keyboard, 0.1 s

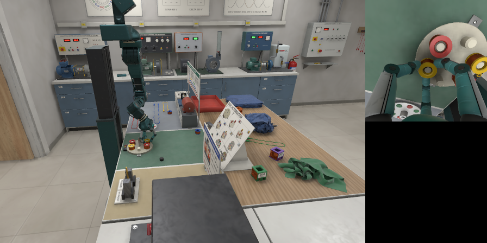R -243 714 1226, 0 100 0, -100 0 -1, 34, tips 0 -22 152, 24 14 152, -23 13 152. Base. Camera 752, 0 42 91, 100 1 0

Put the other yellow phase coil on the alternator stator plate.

> r1 index 1 0 -1 middle -1 0 -1
